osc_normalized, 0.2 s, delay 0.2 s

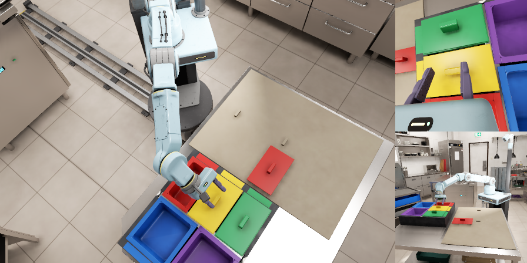R 879 26 134, 57 51 -65, 66 -75 0, 54. Camera 1095 -10 1081, -45 4 -89, 20 98 -6

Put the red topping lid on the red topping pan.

[-0.117, 0.239, 0.001, -0.014, 0.013, 0.000, -0.62]
